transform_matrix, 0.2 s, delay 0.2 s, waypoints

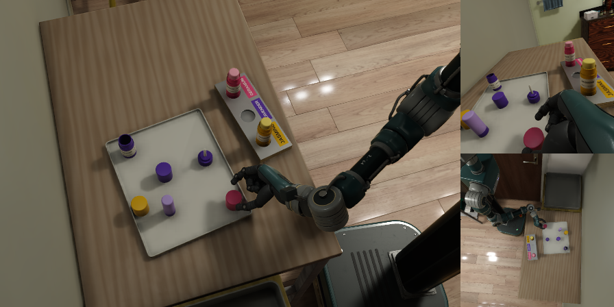R 507 -118 882, 77 0 -64, 0 -100 0, 30, tips 15 16 124, 16 78 126, 6 43 74, -10 40 66, -21 39 60. Camera 615 297 1896, -9 -45 -89, -99 16 2
matrix: 0.639 -0.003 0.769 0.507 -0.001 -1.000 -0.003 -0.118 0.769 0.001 -0.639 0.882; gripper: 0.030; thumb: 0.015 0.016 0.124; index: 0.016 0.078 0.126; middle: 0.006 0.043 0.074; ring: -0.010 0.040 0.066; little: -0.021 0.039 0.060

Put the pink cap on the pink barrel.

matrix: 0.640 -0.001 0.769 0.512 -0.002 -1.000 0.000 -0.118 0.769 -0.001 -0.640 0.861
